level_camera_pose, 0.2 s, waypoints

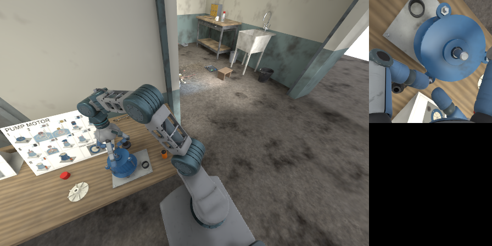R -366 585 349, 6 98 -16, -93 0 -36, 12, tips 0 -16 128, 124 0 138, 0 15 127, -124 0 138. Base. Camera 733, 0 74 67, 100 0 0
R409646337506598484407500464012t500500500i500500500m500500500r500500500 B500500500

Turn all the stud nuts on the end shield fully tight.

R409649337506598482407500464012
